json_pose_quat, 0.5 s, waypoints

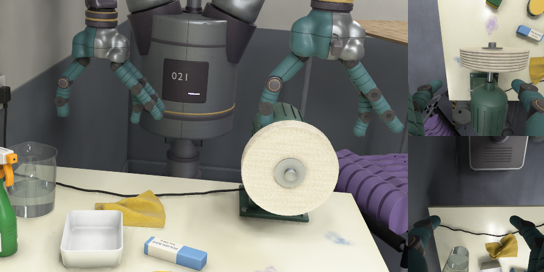R 499 -204 967, 0 0 -100, 0 100 0, 173, tips 0 -104 232, 37 164 207, 0 97 234, -37 164 207. L 794 329 1080, 1 0 -100, 0 -100 0, 173, tips 0 104 233, 37 -162 209, 0 -98 235, -37 -162 209. Camera 1904 127 1406, -95 -3 -33, -5 100 8
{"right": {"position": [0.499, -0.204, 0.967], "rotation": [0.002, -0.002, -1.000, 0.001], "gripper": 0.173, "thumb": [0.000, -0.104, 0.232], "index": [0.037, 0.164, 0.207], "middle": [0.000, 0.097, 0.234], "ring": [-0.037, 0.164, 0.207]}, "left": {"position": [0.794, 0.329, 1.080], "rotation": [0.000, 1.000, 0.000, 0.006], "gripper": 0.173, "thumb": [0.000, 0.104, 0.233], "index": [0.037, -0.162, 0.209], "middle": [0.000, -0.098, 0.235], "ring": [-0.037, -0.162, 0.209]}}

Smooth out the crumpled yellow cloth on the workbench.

{"right": {"position": [0.517, -0.173, 0.969], "rotation": [0.000, 0.006, -1.000, 0.000], "gripper": 0.140, "thumb": [0.000, -0.090, 0.232], "middle": [0.000, 0.075, 0.234]}, "left": {"position": [0.800, 0.239, 1.156], "rotation": [0.000, 1.000, 0.000, 0.000], "gripper": 0.139, "thumb": [0.000, 0.090, 0.232], "index": [0.037, -0.164, 0.207], "middle": [0.000, -0.075, 0.234], "ring": [-0.037, -0.164, 0.207]}}
